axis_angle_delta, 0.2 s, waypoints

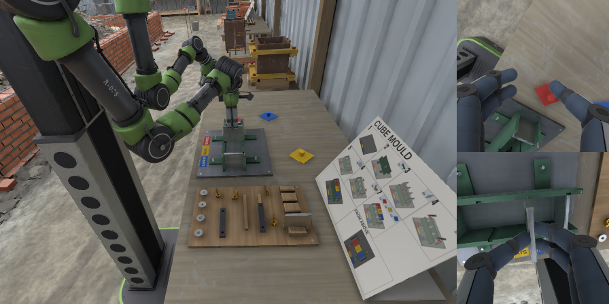R 366 164 1011, 1 -13 -99, 2 -99 13, 1, tips 0 -10 144, 12 9 146, -12 8 146. L 254 528 1013, 0 0 -100, 87 50 0, 39, tips 0 29 145, 12 -27 147, -12 -28 147. Base. Camera 390 -656 1500, -5 80 -60, 100 2 -6

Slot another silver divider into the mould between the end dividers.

right position: 0.0 0.1 -0.1; rotation: 0.98 -0.19 0.01 0.1; gripper: 0.0; thumb: 0.0 2.6 -1.6; index: 0.0 -2.3 -1.2; middle: 0.0 -2.2 -1.2
left position: 0.0 0.0 0.0; rotation: -0.46 -0.86 -0.22 0.3; thumb: 0.0 0.1 0.0; index: 0.0 0.0 0.0; middle: 0.0 0.0 0.0
base: 0.0 0.0 0.0
